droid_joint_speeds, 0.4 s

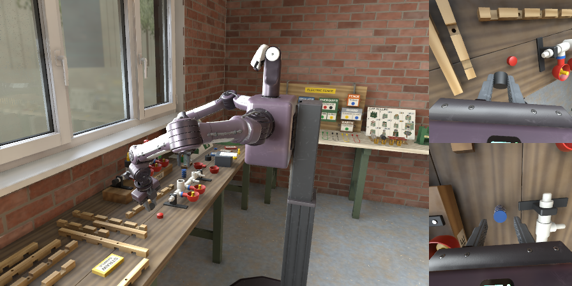R joints 97 34 -124 66 -64 17 34, 588 -296 84, 0 0 -100, -100 -1 0, 50. L joints 102 62 -125 98 -47 20 -70, 487 259 98, 5 -42 -91, -32 -87 38, 25. Torso joints 740. Base. Camera -122 1257 692, 31 -91 -27, -95 -32 2

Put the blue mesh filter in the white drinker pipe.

[-0.01, 0.00, 0.00, -0.01, 0.01, 0.00, 0.00, 0.54, 0.00, 0.00, 0.00, 0.00, 0.00, 0.00, -0.02, 1.00, 0.000, 0.000, 0.000, 0.000]
